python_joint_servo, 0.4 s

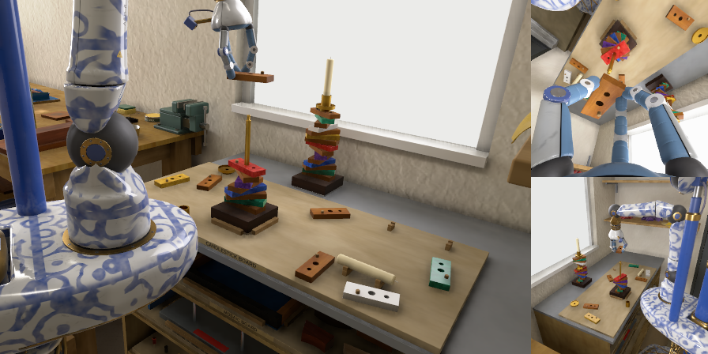R joints 22 0 57 96 -12 83 -1, 393 170 381, 14 -15 -98, 79 61 2, 25, tips 0 -40 148, 7 8 148, -8 8 148. Torso joints 576. Base. Camera -49 -721 499, 48 80 -36, 87 -49 5
arm.servo_j([0.385, 0.003, 0.993, 1.668, -0.206, 1.442, -0.025])
arm.gripper.move(0.025)
arm.move_thumb(0.000, -0.040, 0.148)
arm.move_index(0.007, 0.008, 0.148)
arm.move_middle(-0.008, 0.008, 0.148)
torso.move(0.576)
base.move(0.000, 0.000, 0.000)

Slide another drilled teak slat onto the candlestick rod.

arm.servo_j([0.369, 0.025, 0.983, 1.835, -0.220, 1.271, 0.021])
arm.gripper.move(0.011)
arm.move_thumb(0.000, -0.015, 0.140)
arm.move_index(0.001, -0.008, 0.140)
arm.move_middle(-0.001, -0.009, 0.140)
